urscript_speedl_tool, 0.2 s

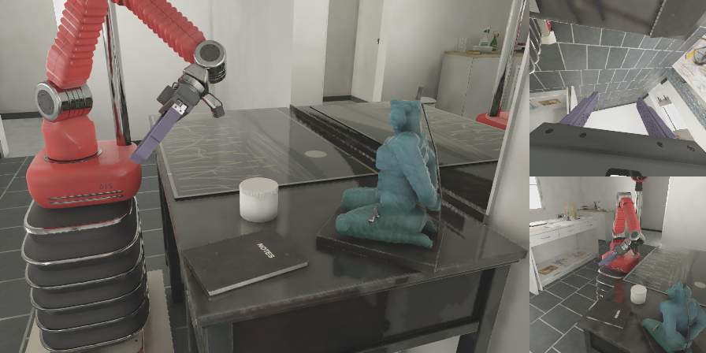R -262 286 829, -50 64 -58, 44 -39 -81, 90. Camera 461, 0 37 93, 100 -1 0

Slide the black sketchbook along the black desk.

speedl(in_tool([0.155, 0.108, 0.024, 0.59, 0.69, 0.63]), a=5)
rq_move(76)
